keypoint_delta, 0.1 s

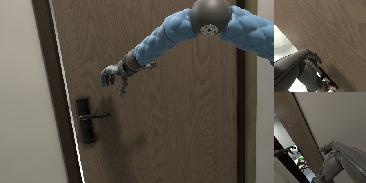R 581 65 966, -77 54 -34, -41 -2 91, 96, tips 17 -13 122, 29 106 124, 6 107 125, -18 107 121. L -112 232 990, -29 89 36, 55 46 -70, 62, tips 17 -8 124, 27 -86 125, 6 -86 125, -16 -87 121. Camera 1406, -3 25 97, 99 11 0

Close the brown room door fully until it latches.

R500500500500500501500499500 L476520509485501474498504496t500500500i500500500m500499500r500500500
